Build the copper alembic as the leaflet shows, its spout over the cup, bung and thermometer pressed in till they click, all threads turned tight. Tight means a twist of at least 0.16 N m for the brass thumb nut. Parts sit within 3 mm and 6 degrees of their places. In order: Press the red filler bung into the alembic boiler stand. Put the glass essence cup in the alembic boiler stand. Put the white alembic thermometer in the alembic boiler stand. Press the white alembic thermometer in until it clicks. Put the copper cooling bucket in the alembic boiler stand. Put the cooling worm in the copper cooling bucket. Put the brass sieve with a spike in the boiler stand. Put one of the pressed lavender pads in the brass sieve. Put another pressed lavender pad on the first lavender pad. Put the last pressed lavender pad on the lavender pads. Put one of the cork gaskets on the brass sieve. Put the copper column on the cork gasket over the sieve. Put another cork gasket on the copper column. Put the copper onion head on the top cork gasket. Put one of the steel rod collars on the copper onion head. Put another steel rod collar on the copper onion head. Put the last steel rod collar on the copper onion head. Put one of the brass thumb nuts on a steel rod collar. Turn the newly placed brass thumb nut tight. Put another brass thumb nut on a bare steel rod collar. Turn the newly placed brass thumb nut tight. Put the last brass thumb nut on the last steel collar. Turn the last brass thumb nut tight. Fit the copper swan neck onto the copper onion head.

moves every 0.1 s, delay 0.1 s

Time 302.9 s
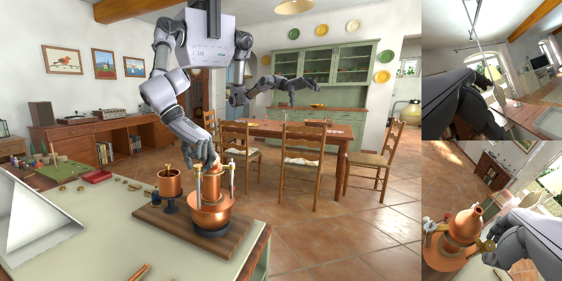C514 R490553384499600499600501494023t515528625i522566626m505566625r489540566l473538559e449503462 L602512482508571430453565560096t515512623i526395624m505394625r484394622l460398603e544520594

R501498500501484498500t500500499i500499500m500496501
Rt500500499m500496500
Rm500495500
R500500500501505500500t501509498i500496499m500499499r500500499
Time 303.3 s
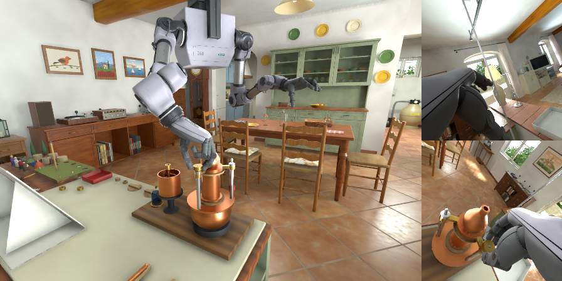C514 R491553384501600499600499508023t515526624i522565626m505562626r489540566l473538559e451500458 L602512482508571430453565560096t515512623i526395624m505394625r484394622l460398603e544520594

R499500501501525501500t501514497i499493498m500498498r500500497l500500498
R499500502502547501500t501512498i500495499m500499499
R500501503501560500500t501511498i499494499m500497499r500500497l500500497
R501500501500563500500t503512497i499493498m500495498r500500497
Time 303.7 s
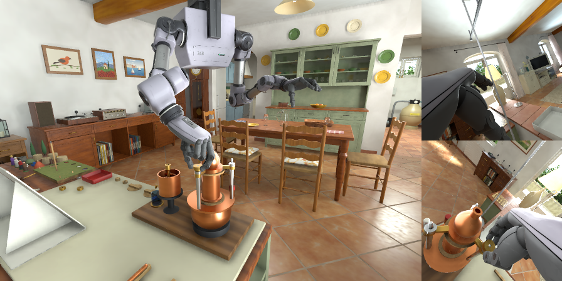C514 R490553385500600501589501454020t513529624i522565626m505564625r489540563l473538557e447509470 L602512482508571430453565560096t515512623i526395624m505394625r484394622l460398603e544520594

R501500501500563500500t503513496i499491497m500494497l500500498
R501501501499562500500t504515496m500493497r500500497l500500498
R501500501499562500500t504516495i499490497m500492497l500500498
R501500501500562501500t504517495r500501497l500501498
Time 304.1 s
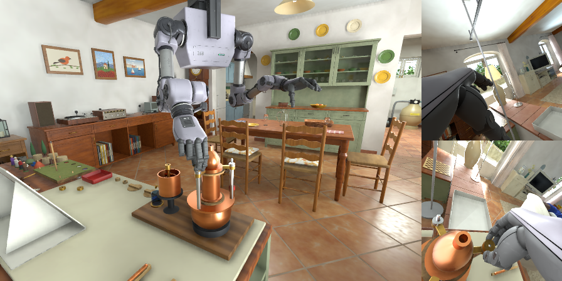C514 R490553385502600501531500405019t514530624i522565625m505563625r489540560l473538555e454515482 L602512482508571430453565560096t515512623i526395624m505394625r484394622l460398603e544520594

R501500500500562501500i499489497r500501497l500501498
R501500500500562502500l500501498
R501500500500562502500
R501500500500562501500t502513497i499492498m500495498r500501499
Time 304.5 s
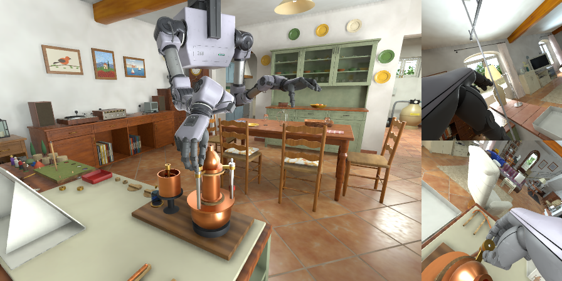C514 R490553385502600500447501415019t515530624i522565626m505563625r488541557l473539552e471513483 L602512482509571430453565560096t515512623i526395624m505394625r484394622l460398603e544520594

R501500500500561501500t501504499i500497499m500498499r500501500
R500500499501555501500t501500500i500501500m500501500r500500501l500500501
R500499500501519501500t501500500
R500499500501476501500t501500500i500501500m500501500
